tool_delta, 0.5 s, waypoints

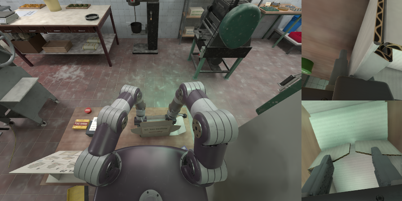R 150 826 378, 0 100 1, 7 1 -100, 64. L -87 876 326, -6 86 -51, 99 11 7, 17. Base. Head 0 54. Camera 908, 0 81 58, 100 0 0

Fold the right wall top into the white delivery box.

R500501509499500500501 L500496510501494499515 B500500500 E499500
